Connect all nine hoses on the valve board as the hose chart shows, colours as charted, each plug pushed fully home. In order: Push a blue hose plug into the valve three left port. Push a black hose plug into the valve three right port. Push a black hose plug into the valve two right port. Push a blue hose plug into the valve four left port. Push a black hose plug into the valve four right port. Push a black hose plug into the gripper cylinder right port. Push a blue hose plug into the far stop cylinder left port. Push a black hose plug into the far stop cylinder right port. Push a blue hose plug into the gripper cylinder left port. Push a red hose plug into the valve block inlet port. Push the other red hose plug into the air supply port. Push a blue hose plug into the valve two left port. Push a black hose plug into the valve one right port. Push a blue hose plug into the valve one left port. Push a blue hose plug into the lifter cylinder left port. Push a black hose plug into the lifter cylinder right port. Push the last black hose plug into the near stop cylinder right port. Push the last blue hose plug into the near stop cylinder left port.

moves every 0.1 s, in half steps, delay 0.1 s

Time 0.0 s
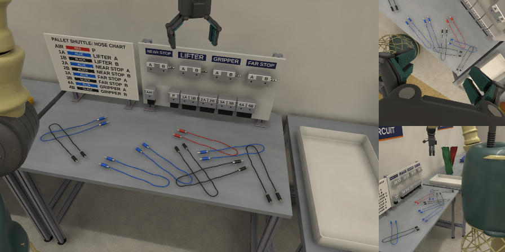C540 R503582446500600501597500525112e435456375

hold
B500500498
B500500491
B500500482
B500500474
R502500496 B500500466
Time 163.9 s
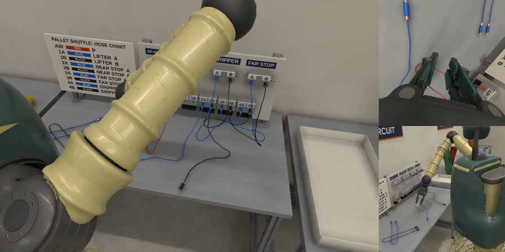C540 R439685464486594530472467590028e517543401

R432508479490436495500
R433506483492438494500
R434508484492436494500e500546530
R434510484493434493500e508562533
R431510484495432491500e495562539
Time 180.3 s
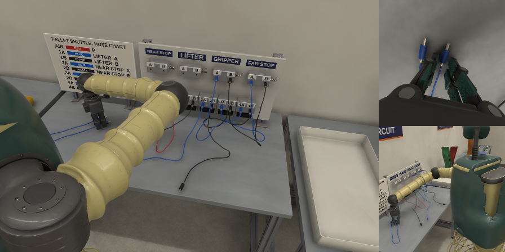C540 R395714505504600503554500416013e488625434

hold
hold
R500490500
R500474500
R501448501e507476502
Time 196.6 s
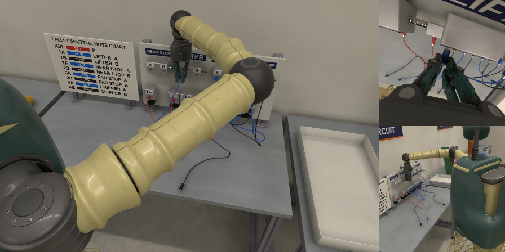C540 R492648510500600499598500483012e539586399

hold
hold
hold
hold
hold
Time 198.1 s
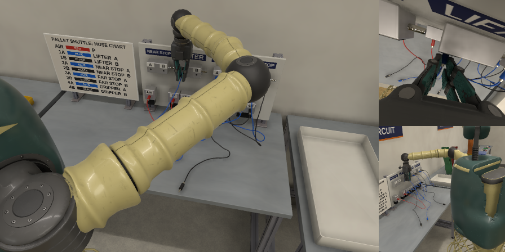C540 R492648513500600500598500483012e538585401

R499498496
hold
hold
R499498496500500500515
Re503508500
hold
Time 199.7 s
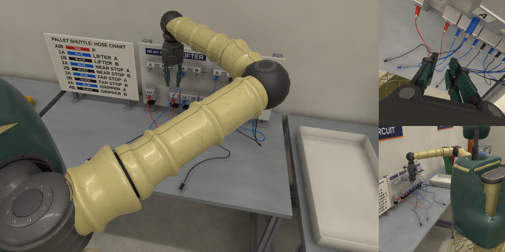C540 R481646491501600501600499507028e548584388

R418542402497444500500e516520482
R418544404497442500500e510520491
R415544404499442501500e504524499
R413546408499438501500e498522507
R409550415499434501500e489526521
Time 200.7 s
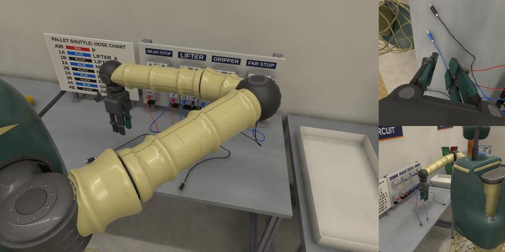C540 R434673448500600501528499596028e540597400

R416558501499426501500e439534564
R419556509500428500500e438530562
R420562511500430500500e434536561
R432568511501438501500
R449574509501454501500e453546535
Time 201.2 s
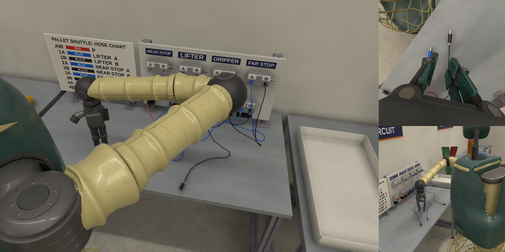C540 R411690450501600500461501592028e523607417

R467568506501470501500e468546521
R484554501501486501500e484534509
R496532501501496501500e496522501
R500512500
R500502500
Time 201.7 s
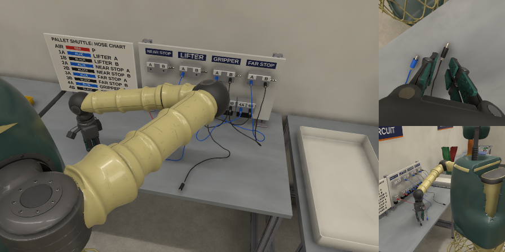C540 R405704451500600500443500582028e518615420

hold
hold
hold
R500512500500504500500
R503524500500510500500
R503532500500510500500
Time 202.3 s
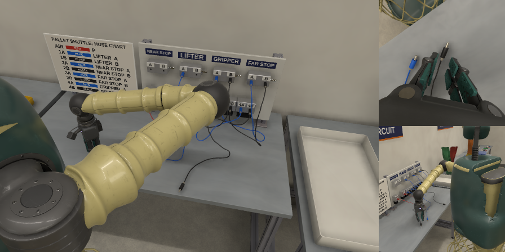C540 R405706451500600500445500584028e518616420

R501536499500510500500e494526500
R499534499e496530498
R500526500
R500514500
R500504500
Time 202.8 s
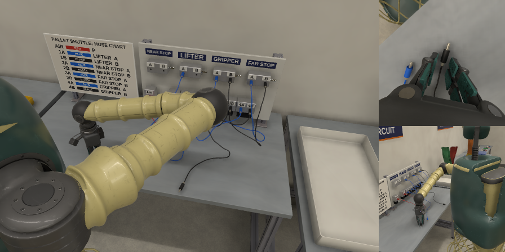C540 R405714451500600500450500587028e517622419

hold
R500500500
hold
hold
R500500500500500500472
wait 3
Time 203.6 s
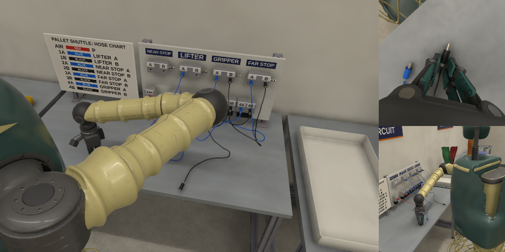C540 R405714451500600500450500587013e517621419

R500490500
R500472500
R506452500500504500500e510474496
R517438501499512499500e522472488
R535434500500524500500e534466477
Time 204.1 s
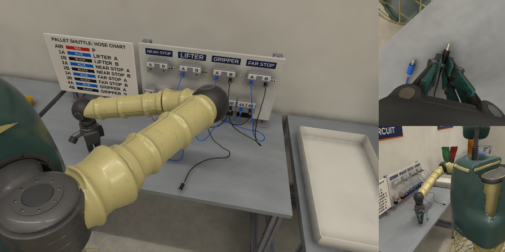C540 R406707451500600500452499588013e520616418

R557440502500536500500e551460464
R576442500499550501500e564462449
R593434504499562501500e574464435
R602430502499566499500e575464428
R605428502499568499500
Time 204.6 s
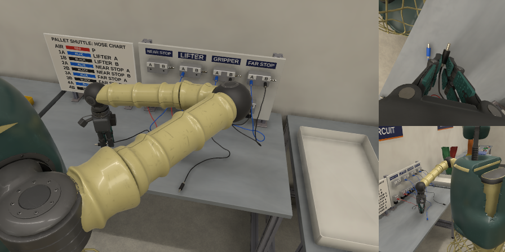C540 R426689451499600501495499600013e538606403

R605430505497570500500e566458421
R604430507497570500500e561462422
R607434516499570499500e550462427
R606438533499570499500e541460435
R603450547500570500500e529476449
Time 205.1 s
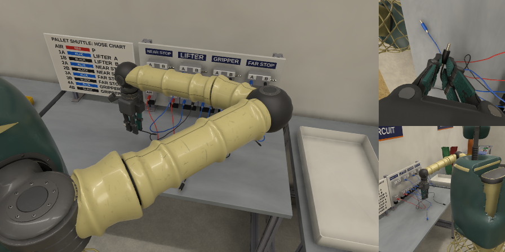C540 R455670454500600500558500581013e553595382

R602452561500568500500e519476464
R601458565499566499500e512478475
R598458568501566499500e506480483
R598458568501566499500e503480489
R594460563501564499500e500482494
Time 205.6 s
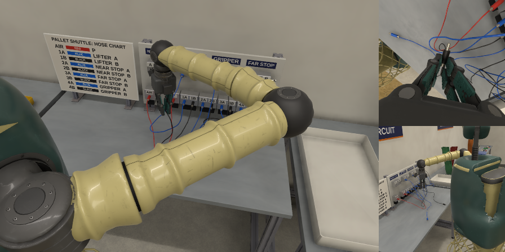C540 R483657471499600500595501530013e557590375

R582466557501556499500e497480500
R566472551501544499500e493484510
R547480549500532497500e489494518
R536486551500522497500
R526494555501512499500
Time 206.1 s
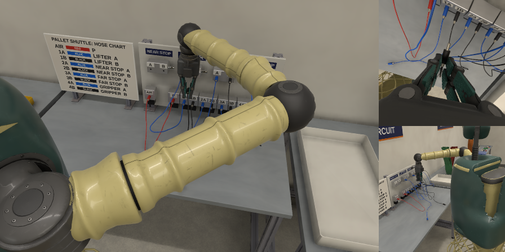C540 R502649486500600500599500486013e555586378

R516498559e479504536
R510500556
R505500547501500499500
R501500531
hold
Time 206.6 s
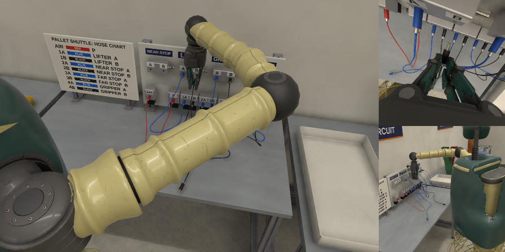C540 R506648500500600500598500482013e549586387

R499500501
hold
hold
hold
hold
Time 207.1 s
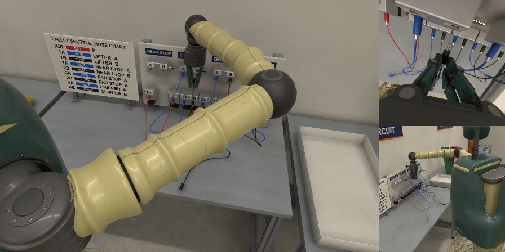C540 R506648501500600501598500483013e549586387

hold
hold
hold
hold
hold
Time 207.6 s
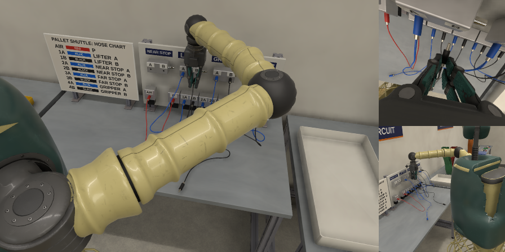C540 R506648500500600501599500483013e549586387

hold
hold
hold
hold
R501500510
R500500521
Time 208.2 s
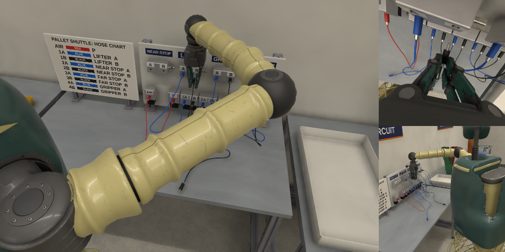C540 R506648501500600501599500483013e549586387

R499502523e488508519
R500500521
R502500517
R504498516
R501500516501500499500
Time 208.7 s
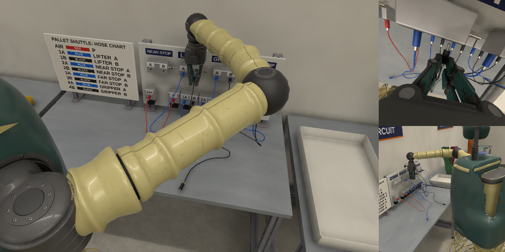C540 R506648506500600501599500483013e546587392

R502498514
R502500511
hold
hold
hold
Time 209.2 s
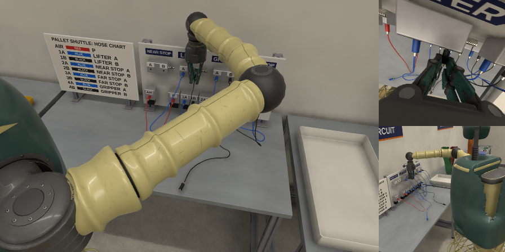C540 R507648508501600501599500483013e545587393

hold
hold
hold
hold
hold
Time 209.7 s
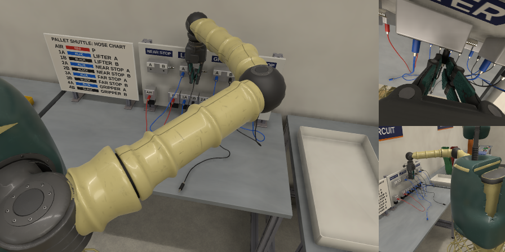C540 R507648508501600501599500483013e545587393

hold
R501500507
R502500514
R502500520
R503502521e491506514
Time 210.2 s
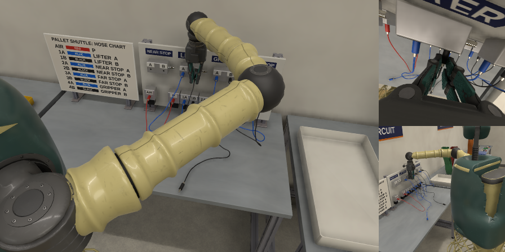C540 R507648510500600501599500483013e543587395

R502502517e495508507
R502502511
R501502504
R500502497
R499502496
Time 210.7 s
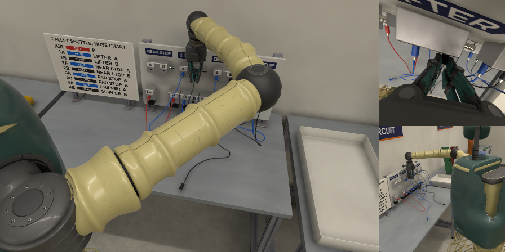C540 R507648510501600501599500483013e544588394

hold
hold
hold
R497500497499500501515
hold
hold
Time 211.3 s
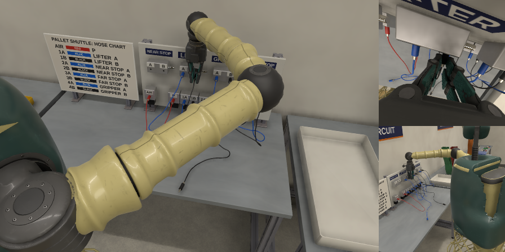C540 R507648510500600501598500483021e544588394

hold
R497494494
R498484483
R494474467500498500500
R492468450500494500500e524484464
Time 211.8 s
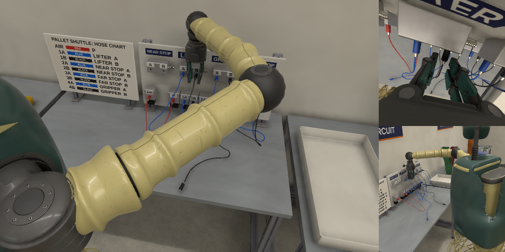C540 R507646507500600501599500483028e546585391

R490482436500480500500e535496449
R491508422500460500500e541508441
R491528413499442501500e542518437
R491538410497432500500e542526434
R490544409499428499500e540526434
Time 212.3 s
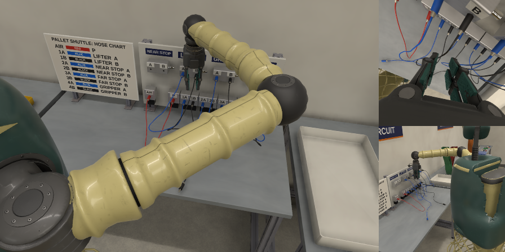C540 R504647487500600502598500518028e557588375

R488546407497426500500e537526434
R491544408497426500500e534528434
R491544410497426500500e530528438
R491546416497428500500e525526442
R492544423497428500500e522522444
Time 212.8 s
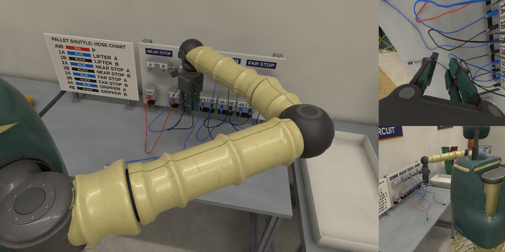C540 R502659463500600501564499577028e565595357

R493544428500428500500e518524448
R493544430500428500500e518522446
R494544435497428500500e513518455
R498542442497428500500e510520461
R498542448499428499500e512518459
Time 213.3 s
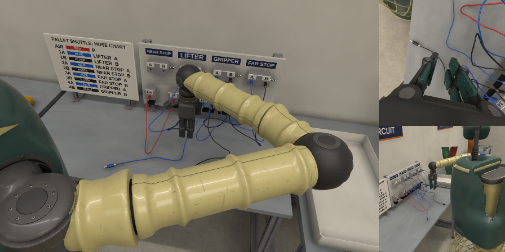C540 R500671443500600500500500600028e570600343

R498544450500428500500e509520462
R498544453500428500500
R498544456499428499500e507520469
R500544459499430499500e504520472
R498552459500428500500e506520468
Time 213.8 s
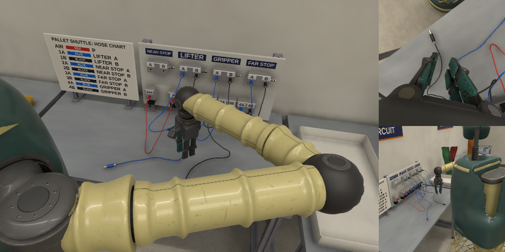C540 R500684430500600500437500577028e572606334

R499560463500434500500e504522475
R499570469500448500500e502528482
R499568482500466500500e500530492
R500552492500482500500e500522497
R499532496
